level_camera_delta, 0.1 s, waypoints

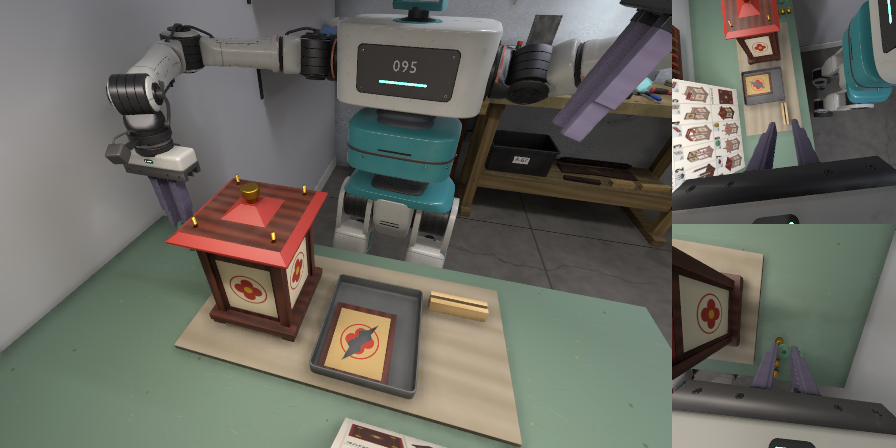R -325 410 523, -1 100 -1, -96 0 26, 23. L 297 142 384, -30 95 8, 26 0 97, 28. Base. Camera 552, 0 62 78, 100 -1 0

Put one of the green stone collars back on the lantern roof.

R552405460500501500494 L499500500500500500500 B500500500
